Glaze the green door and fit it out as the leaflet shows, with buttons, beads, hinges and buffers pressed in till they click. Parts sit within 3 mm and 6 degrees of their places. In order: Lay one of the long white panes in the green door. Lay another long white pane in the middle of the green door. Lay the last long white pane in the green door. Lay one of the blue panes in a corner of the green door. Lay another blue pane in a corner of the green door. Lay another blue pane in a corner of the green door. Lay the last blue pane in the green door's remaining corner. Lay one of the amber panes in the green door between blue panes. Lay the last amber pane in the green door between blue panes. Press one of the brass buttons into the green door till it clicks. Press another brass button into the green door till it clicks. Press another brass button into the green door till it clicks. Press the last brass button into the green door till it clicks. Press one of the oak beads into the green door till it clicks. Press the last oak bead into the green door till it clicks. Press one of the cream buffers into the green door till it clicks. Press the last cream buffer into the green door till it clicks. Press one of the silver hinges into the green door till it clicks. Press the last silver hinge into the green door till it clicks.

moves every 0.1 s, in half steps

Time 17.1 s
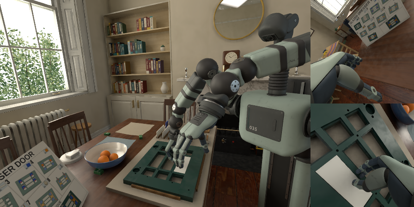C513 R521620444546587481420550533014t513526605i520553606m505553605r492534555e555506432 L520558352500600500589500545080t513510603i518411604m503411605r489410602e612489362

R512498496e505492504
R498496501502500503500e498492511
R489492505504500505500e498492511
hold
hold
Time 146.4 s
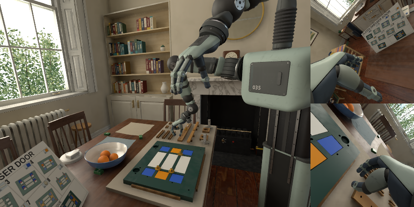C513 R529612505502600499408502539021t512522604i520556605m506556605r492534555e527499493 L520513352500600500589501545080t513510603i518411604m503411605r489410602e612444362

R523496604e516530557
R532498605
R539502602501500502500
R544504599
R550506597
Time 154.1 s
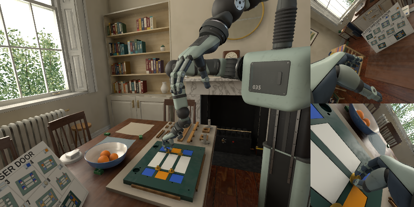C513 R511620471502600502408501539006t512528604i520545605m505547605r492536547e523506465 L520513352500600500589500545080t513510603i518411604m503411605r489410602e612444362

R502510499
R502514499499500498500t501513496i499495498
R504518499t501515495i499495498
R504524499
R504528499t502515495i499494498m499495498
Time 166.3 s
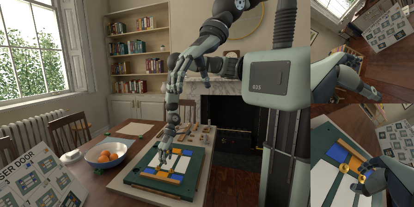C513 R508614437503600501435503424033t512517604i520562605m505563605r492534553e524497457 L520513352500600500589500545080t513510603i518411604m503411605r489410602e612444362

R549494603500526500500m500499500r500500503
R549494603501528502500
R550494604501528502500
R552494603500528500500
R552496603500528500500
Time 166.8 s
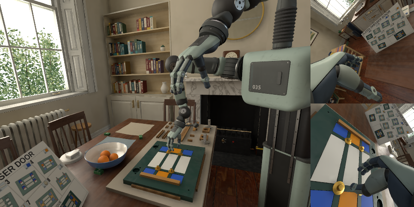C513 R522612464503600501418503443032t512517604i520562605m505562605r492534555e523499477 L520513352500600500589500545080t513510603i518411604m503411605r489410602e612444362

R552498603500528500500
R552498603500526500500
R552496603500526500500
R552498600500526500500
R552498600501528502500
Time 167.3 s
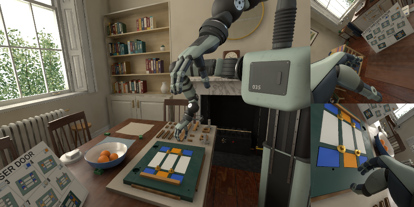C513 R535612491503600500407503464032t512517604i520562605m505562605r492534555e530506503 L520513352500600500589500545080t513510603i518411604m503411605r489410602e611444362

R552498603501528502500e558510594
R552500603501526502500e567498590
R551502601500526500500e565500577
R552500600500528500500e555506559
R552502600501528502500e555510552
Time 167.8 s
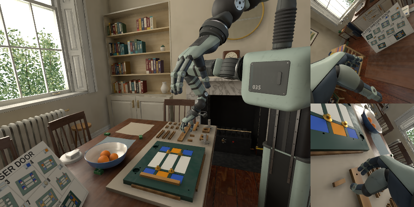C513 R549612518502600500401502489032t512517604i520562605m505562605r492534555e546508524 L520513352500600500589500545080t513510603i518411604m503411605r489410602e611444362

R550502600503526500500e548512539
R551504601500528500500e545514534
R551502601500528500500e544516530
R552502600501526502500
R552502600501526502500
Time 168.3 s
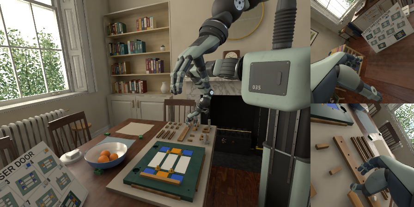C513 R561613542502600499401502511032t512517604i520562605m505562605r492534555e559512534 L520513352500600500589500545080t513510603i518411604m503411605r489410602e611444362

R552504600503528500500
R548506598503528500500
R546510595501528502500
R538516574501524502500
R527520547503520500500
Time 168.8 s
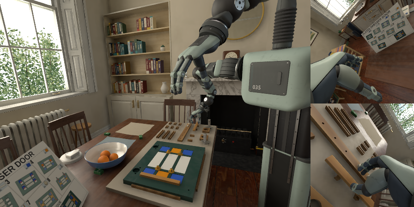C513 R574616568501600500407501537032t512517604i520562605m505562605r492534555e572516540 L520513352500600500589500545080t513510603i518411604m503411605r489410602e611444362

R514512522
R505504506500504500500
hold
hold
hold
hold
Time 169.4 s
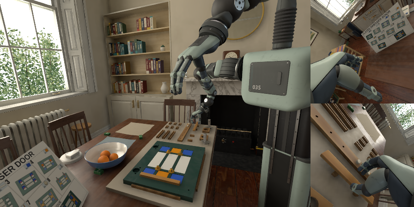C513 R574618570502600500408501540032t512517604i520562605m505562605r492534555e574517540 L520513352500600500589500545080t513510603i518411604m503411605r489410602e611444362

R503508498
R503518498
R503522498
R504520499t500501500i500499500m500499500
R503514498t500504500i500496500m500496500
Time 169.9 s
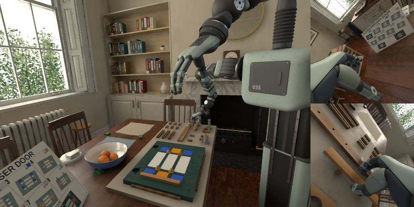C513 R575622570502600500408501540032t512517604i520562605m505562605r492534555e577519541 L520513352500600500589500545080t513510603i518411604m503411605r489410602e611444362

Rm500496500
R502500499t500504500i500496500m500496500
Rt500503500i500496500m500496500
Rt500503500i500496500m500496500
Rt500503500i500496500m500496500
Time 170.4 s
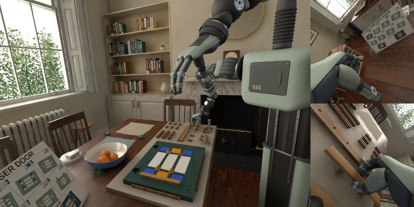C513 R575623569502600500408501540021t513522604i520555605m505555605r492534555e578519541 L520513352500600500589500545080t513510603i518411604m503411605r489410602e611444362

Rt500503500i500496500m500496500
Rt500501500i500496500m500495500
Rt500502500i500499500m500499500
Rt501510497i500497499m500497498r500500499
R502496499501498502500t502518495i499494498m500494497r500500497
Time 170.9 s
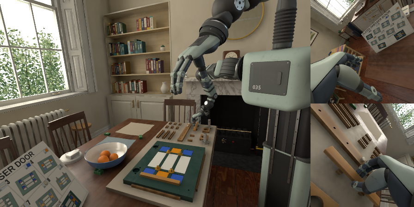C513 R575623569502600500408501540017t513523604i520553605m505553605r492534555e578519541 L520513352500600500589500545080t513510603i518411604m503411605r489410602e611444362

R499480491501492502500t502520493i499492497m500492496
R493464480500484500500i499490497m500490496
R478466456500474500500r500500498
R467476433500466500500t501518494i498490497r500500498
R460482423500462500500r500500498
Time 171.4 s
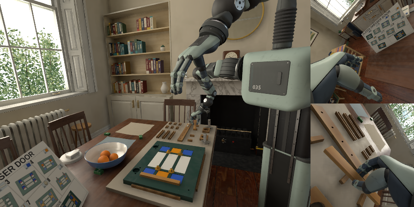C513 R570617561501600501403501523015t513525604i520552605m506553605r492534551e571516539 L520513352500600499589501545080t513510603i518411604m503411605r489410602e611444362

R458486422500460500500
R460488420500460500500t502518494r500500498
R460488420499460498500
R460488420497462500500
R460488420498462501500r500501498
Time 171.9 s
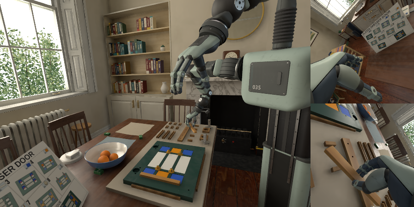C513 R558614541502600501401502486015t513525604i519552605m506552605r492534549e559512534 L520513352500600499589501545080t513510603i518411604m503411605r489410602e611444362

R460490420500460500500
R458492422500460500500
R461494422500460500500e463476470
R461494422500462500500r499501500e466474470
R460494423500462500500
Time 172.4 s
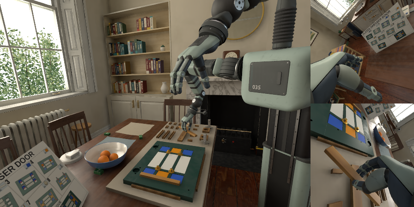C513 R547612520501600501412501452015t513525604i519552605m506552605r492535547e548507526 L520513352500600499589500545080t513510603i518411604m503411605r489410602e611444362

R461496422499460498500
R460498420497460500500
R461500422498462501500
R461500425500462500500
R461500425500460500500
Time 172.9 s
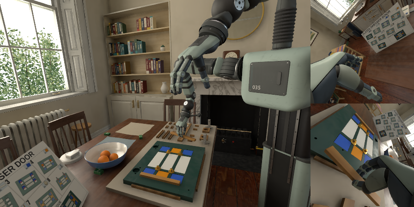C513 R535612500501600501435501424015t513525604i519552605m506552605r491536547e537502514 L520513352500600500589500545080t513510603i518411604m503411605r489410602e611444362

R462502426500460500500
R464508430500464500500
R473514445500472500500
R483516463500480500500
R494510482500488500500
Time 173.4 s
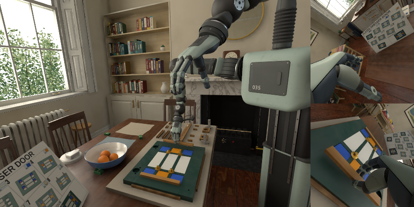C513 R526615484501600501460501409015t513525604i519552605m506552605r491536547e530503503 L520513352500600500589500545080t513510603i518411604m503411605r489410602e612444362

hold
hold
R503498500
R502500499
R499508496
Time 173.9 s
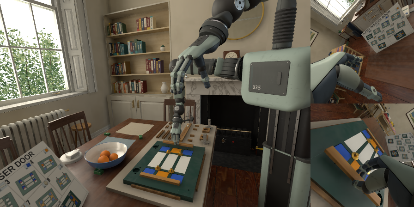C513 R526616483501600501462501408015t513525604i519552605m506552605r491536547e530503502 L520513352500600500589501545080t513510603i518411604m503411605r489410602e612444362

R501514494499500498500
R502514496
R502510499
R502508499
R503506498
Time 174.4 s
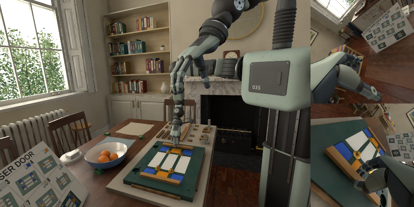C513 R526620483502600500462501408015t513525604i519552605m506552605r491536547e530507502 L520513352500600500589500545080t513510603i518411604m503411605r489410602e612444362

R502504499
hold
hold
hold
R503504500t503529487i498485494m499485493
R502510499t506541476i497478490m498479488
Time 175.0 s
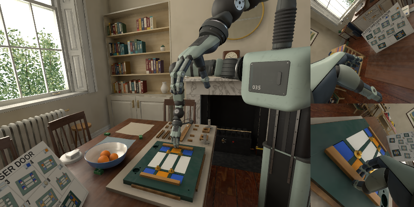C513 R526620483502600500462501408015t513525604i519552605m506552605r491536547e530508503 L520513352500600500589500545080t513510603i518411604m503411605r489410602e612444362

R502512499t506541475i497478489m498479488
R503516500t506542474i497478489m498478488
R503522500
R501524502
R500524503
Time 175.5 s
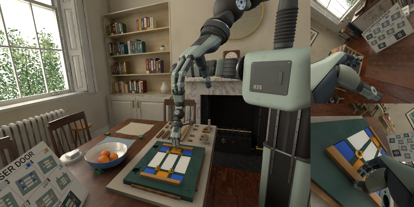C513 R526622482501600500462500408013t512524604i519550604m504550603r491536547e530510503 L521513352499600500589501545080t513510603i518411604m503411605r489410602e611444362

hold
hold
R501522504
R501520504t506542476i498482492m500482491
R501508504t505537481i498485494m500485493
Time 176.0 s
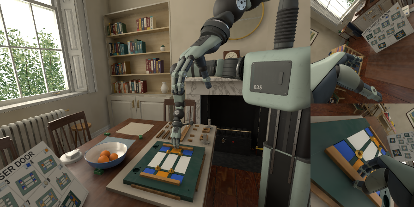C513 R526622482501600500462501408013t512524604i519549604m504549603r491536547e530510502 L521513352499600500589501545080t513510603i518411604m503411605r489410602e611444362

R501494504t504533485i499487496m500487495
R502492503t504530487i499488496m499488495
Rt503528489i500488496m499488495
Rt502526490m500489495
Rt502525491i498489496
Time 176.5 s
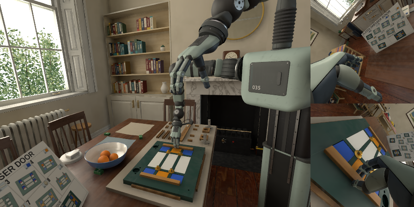C513 R526621483501600500462501408014t513524605i520551605m506551605r491536547e530508502 L520513352500600500589500545080t513510603i518411604m503411605r489410602e612444362

Rt501519494i498492497m499492496
R503500500t500507498i499497499m499497499
Rt500500499i501500500m499500500
Rt500499500i501501500
R502496503m500501500
R504478505502504499500t500499500i500501500
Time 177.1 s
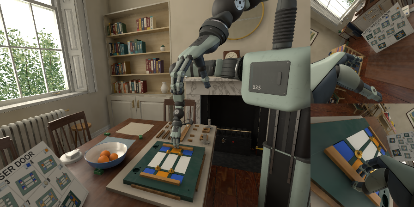C513 R526621483501600500462501408019t513522605i520553605m505553605r491536547e530508503 L520513352500600500589500545080t513510603i518411604m503411605r489410602e612444362

R507460513500510500500t500498500i499502500m501502500
R516460536500520500500t500496499i499504499m501503499
R524474557500530500500t500498500i500503500m500504500r500499503
R527484572500536500500t500501500r501498505
R528492576501538502500r501498506
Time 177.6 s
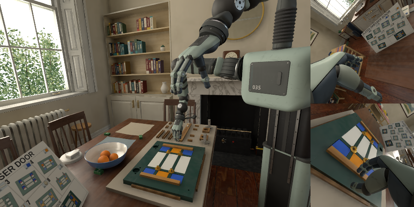C513 R530614494502600500443501418025t513519604i520557605m506557605r491535550e534502510 L520513352500600500589501545080t513510603i518411604m503411605r489410602e612444362

R529494578501538502500r500499505
R529494575500536500500
R529494575500536500500r500500502
R528494573501536502500
R528496576501538502500
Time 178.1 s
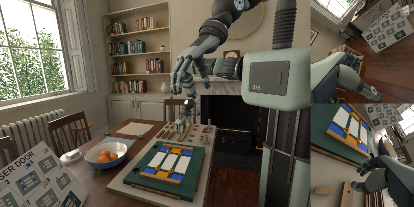C513 R537612514502600500419502441023t513521604i520557605m505557605r492534555e543504521 L520513352500600500589500545080t513510603i518411604m503411605r489410602e611444362

R529496575500538500500
R528498576500536500500
R528500573501536502500
R528500573501536502500
R528500573501536502500
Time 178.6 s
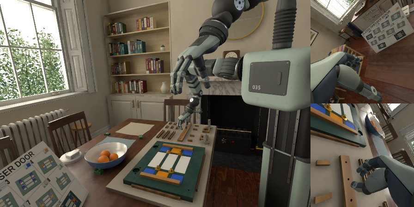C513 R544612534502600500404501472023t513521604i520557605m505557605r492534555e551507528 L520513352500600500589500545080t513510603i518411604m503411605r489410602e611444362

R529502575503536500500
R529504575503538500500
R528504573500538500500
R528504573500536500500
R527506575501536502500
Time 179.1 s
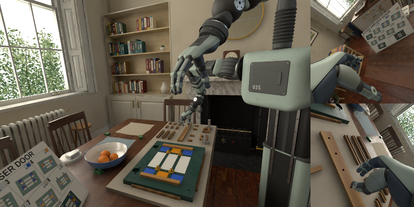C513 R551614552502600500400502502023t513521604i520557605m505557605r492534555e558511533 L520513352500600500589500545080t513510603i518411604m503411605r489410602e611444362

R528506573503536500500
R527510569503536500500
R525514566501534502500
R519518550501528502500
R513518532501520502500
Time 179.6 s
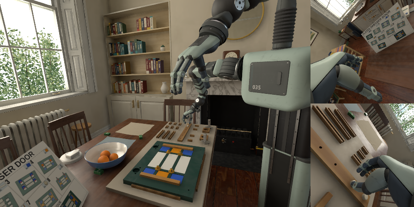C513 R558617571501600500407501536023t513521604i520557605m505557605r492534555e566514537 L520513352500600500589500545080t513510603i518411604m503411605r489410602e611444362

R506510515
R504502505
hold
hold
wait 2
R502506499499500498500
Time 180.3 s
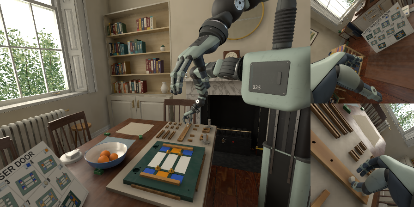C513 R558619573501600501408501539023t513521604i520557605m505557605r492534555e567515538 L520513352500600500589500545080t513510603i518411604m503411605r489410602e611444362

R503516498
R503518498
R503516498t499502500i500499500m500499500
R502510499t499505500i500495500m500495500
R502506499
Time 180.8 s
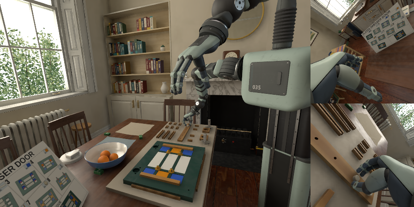C513 R559623573502600500408502539020t512523604i520555605m505556605r492534555e570517539 L520513352500600500589500545080t513510603i518411604m503411605r489410602e611444362

Rt500505500i500495500m500495500
Rt500504500i500495500m500495500
R504498499t500504500i500495500m500495500
Ri500495500m500495500
Rt500499500i500494500m500501500
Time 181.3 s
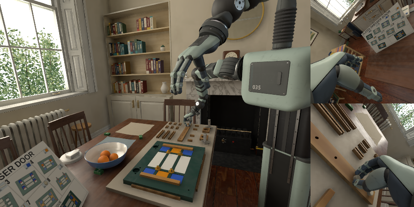C513 R559624573502600500408502539009t512527605i520548606m506549606r492534555e570518539 L520513352500600500589500545080t513510603i518411604m503411605r489410602e611444362

Rt500503499i499499499m500498499
Rt501509497i499498498m500496498r500500499
Rt501512497i499498498m499494498r500500497
R502496499t501510497i499497499m499495498
R499476496500496500500i499496499
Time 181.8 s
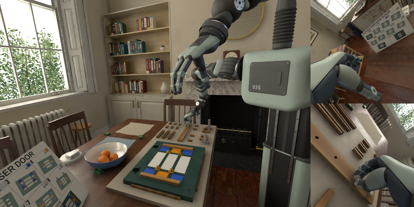C513 R559624573502600500408502539007t513529604i520548605m505549606r492534553e570518539 L520513352500600500589500545080t513510603i518411604m503411605r489410602e611444362

R496458484500492500500r500500498
R484460450500486500500r500500498
R470472418500480500500
R463482401500476500500r500500498
R461488398500474500500t500509497i499495498m500494497r500500498
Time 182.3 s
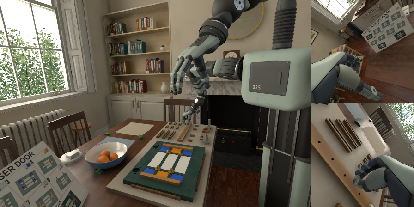C513 R553616558502600501403502526007t513529604i520547605m505549606r492534550e558511533 L520513352500600500589500545080t513510603i518411604m503411605r489410602e611444362

R462492396498474501500t500510497
R462492396498476501500r500501498e467478475
R462492396500476500500e470474475
R461492395500476500500t501511497
R464492395499476498500r500501499
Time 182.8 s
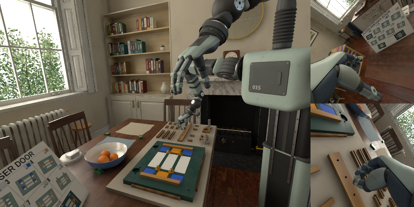C513 R541614531501600501400501503007t512528604i520547605m505549605r492535548e549505527 L520513352500600500589500545080t513510603i518411604m503411605r489410602e611444362

R464492395499474498500
R467494396500474500500
R470494393498476501500
R476494392498476501500
R478494390500476500500
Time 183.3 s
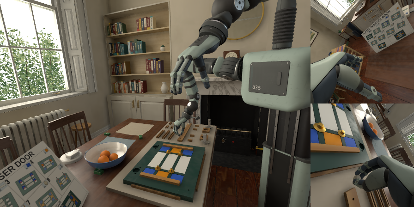C513 R532612503501600501402501480007t512529604i520547605m505549605r492535547e543501520 L520513352500600499589501545080t513510603i518411604m503411605r489410602e611444362

R482496390500476500500e483500480
R485498390500476500500e482506478
R489498389500478500500e477510472
R491498388500478500500
R494498386497476500500
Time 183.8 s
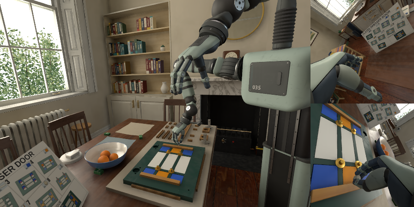C513 R527612477501600502408502462007t512529604i520547605m505549605r492535547e536503513 L520513352500600500589500545080t513510603i518411604m503411605r489410602e611444362

R497498386497476500500
R500500387500478500500
R501500386500478500500
R504500386500478500500
R505500388498478501500
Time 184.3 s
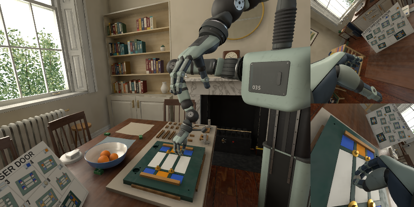C513 R526613444501600502419502442007t512529604i520547605m505549605r492535547e525504489 L520513352500600500589500545080t513510603i518411604m503411605r489410602e612444362

R508500388498478501500
R508500388500476500500
R507500387500476500500
R507502389500478500500e502504417
R506504392500478500500
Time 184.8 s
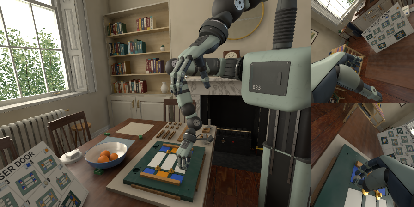C513 R527613415500600502433501426007t512529604i520547605m505549605r492535547e523504464 L520513352500600500589501545080t513510603i518411604m503411605r489410602e612444362

R504508399500478500500
R502514420500480500500
R500518446500484500500
R501512474498490501500
R503504493
